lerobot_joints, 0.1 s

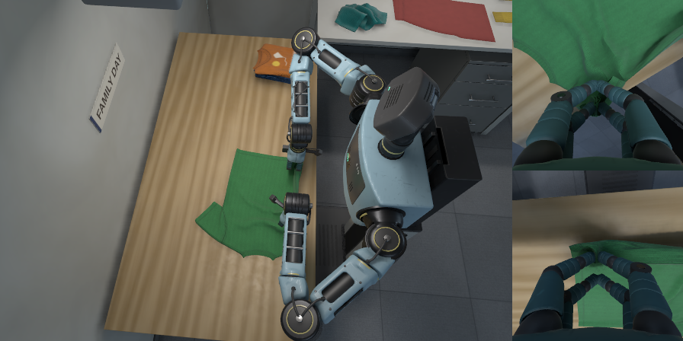R joints 92 53 -125 142 62 -69 8, 267 -161 835, 1 0 -100, 8 100 0, 0, tips 18 -10 128, 19 7 128, -19 5 127, -19 -5 128. L joints 80 49 -96 141 -103 82 -33, 279 101 907, -2 -9 -100, -58 -81 8, 0, tips 19 4 131, 19 -5 133, -19 -9 132, -19 7 131. Torso joints 698. Base. Camera 375 468 2039, 3 -44 -90, -100 -6 0
{"right_j1.pos": 92.3, "right_j2.pos": 53.0, "right_j3.pos": -125.4, "right_j4.pos": 141.9, "right_j5.pos": 62.3, "right_j6.pos": -69.0, "right_j7.pos": 8.4, "right_grip.pos": 0, "right_thumb_x.pos": 18.1, "right_thumb_y.pos": -9.6, "right_thumb_z.pos": 128.3, "right_index_x.pos": 18.6, "right_index_y.pos": 6.8, "right_index_z.pos": 128.4, "right_middle_x.pos": -18.6, "right_middle_y.pos": 4.8, "right_middle_z.pos": 127.5, "right_ring_x.pos": -18.6, "right_ring_y.pos": -4.9, "right_ring_z.pos": 127.9, "left_j1.pos": 80.5, "left_j2.pos": 49.1, "left_j3.pos": -95.7, "left_j4.pos": 141.0, "left_j5.pos": -103.1, "left_j6.pos": 81.7, "left_j7.pos": -33.1, "left_grip.pos": 0, "left_thumb_x.pos": 18.6, "left_thumb_y.pos": 3.7, "left_thumb_z.pos": 131.1, "left_index_x.pos": 18.6, "left_index_y.pos": -5.3, "left_index_z.pos": 132.6, "left_middle_x.pos": -18.6, "left_middle_y.pos": -8.9, "left_middle_z.pos": 132.1, "left_ring_x.pos": -18.6, "left_ring_y.pos": 7.5, "left_ring_z.pos": 131.0, "t1.pos": 698.3, "forward.pos": 0.0, "left.pos": 0.0, "turn_left.pos": 0.0}

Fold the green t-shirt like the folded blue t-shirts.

{"right_j1.pos": 92.6, "right_j2.pos": 53.6, "right_j3.pos": -125.3, "right_j4.pos": 142.3, "right_j5.pos": 61.1, "right_j6.pos": -69.3, "right_j7.pos": 9.2, "right_grip.pos": 0, "right_thumb_x.pos": 18.1, "right_thumb_y.pos": 10.3, "right_thumb_z.pos": 117.3, "right_index_x.pos": 18.6, "right_index_y.pos": -23.2, "right_index_z.pos": 107.4, "right_middle_x.pos": -18.6, "right_middle_y.pos": -21.8, "right_middle_z.pos": 108.4, "right_ring_x.pos": -18.6, "right_ring_y.pos": 22.2, "right_ring_z.pos": 108.7, "left_j1.pos": 80.6, "left_j2.pos": 49.2, "left_j3.pos": -95.7, "left_j4.pos": 140.4, "left_j5.pos": -104.3, "left_j6.pos": 81.2, "left_j7.pos": -34.3, "left_grip.pos": 0, "left_thumb_x.pos": 18.6, "left_thumb_y.pos": -22.1, "left_thumb_z.pos": 113.9, "left_index_x.pos": 18.6, "left_index_y.pos": 33.5, "left_index_z.pos": 101.7, "left_middle_x.pos": -18.6, "left_middle_y.pos": 30.2, "left_middle_z.pos": 102.7, "left_ring_x.pos": -18.6, "left_ring_y.pos": -29.4, "left_ring_z.pos": 103.5, "t1.pos": 698.3, "forward.pos": 0.0, "left.pos": 0.0, "turn_left.pos": 0.0}
